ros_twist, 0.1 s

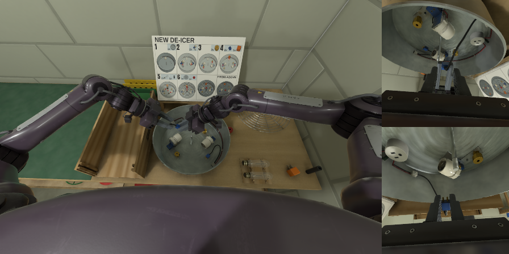R 447 57 136, 0 71 -71, -100 1 0, 16. L 447 103 168, 0 -71 -71, 100 4 -3, 30. Base. Camera 124 3 682, 51 2 -86, 3 -100 0

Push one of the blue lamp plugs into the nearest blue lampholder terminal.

right_twist: {linear: {x: 0.000, y: 0.000, z: 0.000}, angular: {x: 0.00, y: 0.00, z: 0.00}}
right_gripper: {position: 0.000}
left_twist: {linear: {x: 0.001, y: -0.031, z: -0.034}, angular: {x: 0.00, y: 0.00, z: 0.00}}
left_gripper: {position: 0.030}
cmd_vel: {linear: {x: 0.000, y: 0.000}, angular: {z: 0.00}}
